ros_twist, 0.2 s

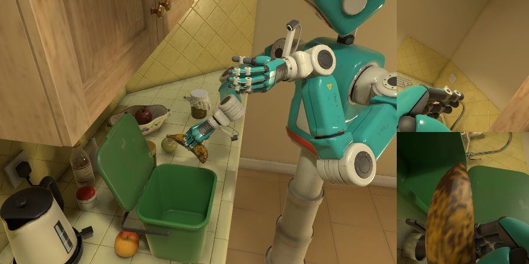R 322 -207 1143, 22 -47 -86, 97 22 13, 27, tips 11 9 83, 14 45 83, 2 46 84, -9 47 80, -18 38 72. L 391 32 1500, 72 -70 2, -69 -72 -5, 63, tips 10 8 81, 14 -69 82, 3 -70 83, -8 -70 80, -19 -69 68. Camera 720 407 1716, -46 -67 -58, -83 56 0

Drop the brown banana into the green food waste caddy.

right_twist: {linear: {x: 0.154, y: 0.175, z: 0.027}, angular: {x: 0.01, y: -0.02, z: -0.01}}
right_gripper: {position: 0.010}
right_thumb: {thumb_x: 0.005, thumb_y: 0.046, thumb_z: -0.029}
right_index: {index_x: -0.001, index_y: -0.024, index_z: -0.014}
right_middle: {middle_x: 0.004, middle_y: -0.015, middle_z: -0.009}
right_ring: {ring_x: 0.000, ring_y: -0.005, ring_z: 0.000}
right_little: {little_x: 0.000, little_y: 0.000, little_z: 0.000}
left_twist: {linear: {x: 0.002, y: 0.001, z: -0.001}, angular: {x: 0.00, y: 0.00, z: 0.00}}
left_gripper: {position: 0.063}
left_thumb: {thumb_x: 0.000, thumb_y: 0.000, thumb_z: 0.000}
left_index: {index_x: 0.000, index_y: 0.000, index_z: 0.000}
left_middle: {middle_x: 0.000, middle_y: 0.000, middle_z: 0.000}
left_ring: {ring_x: 0.000, ring_y: 0.000, ring_z: 0.000}
left_little: {little_x: 0.000, little_y: 0.000, little_z: 0.000}
